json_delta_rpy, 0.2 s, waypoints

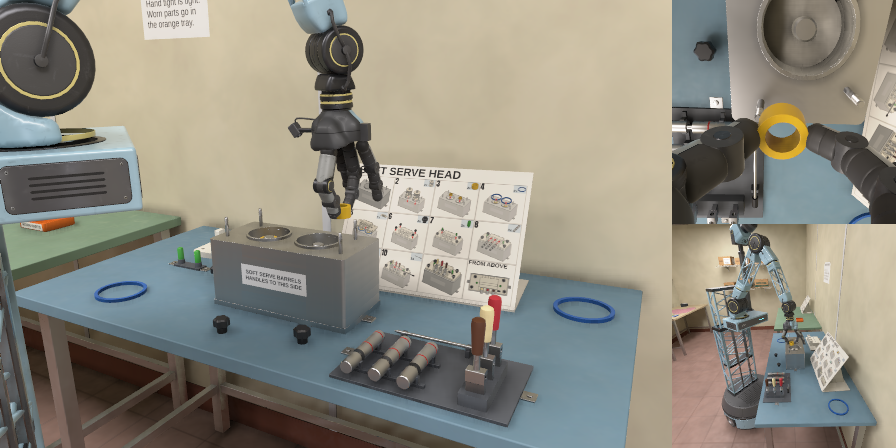R 539 109 245, 4 3 -100, 79 62 4, 29, tips 0 -28 175, 30 95 176, 0 24 177, -30 94 176. Base. Camera 147 -847 486, 36 90 -26, 93 -38 -3

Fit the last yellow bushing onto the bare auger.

{"arm": {"position": {"x": -22.4, "y": 63.2, "z": -41.1}, "rotation": {"roll": 0.3, "pitch": -0.5, "yaw": 0.1}, "grip": 0.09, "thumb": {"thumb_x": 0.0, "thumb_y": 17.0, "thumb_z": -6.0}, "index": {"index_x": 0.0, "index_y": 0.1, "index_z": 0.1}, "middle": {"middle_x": 0.0, "middle_y": -27.0, "middle_z": -11.0}, "ring": {"ring_x": 0.0, "ring_y": 0.1, "ring_z": -0.1}}}
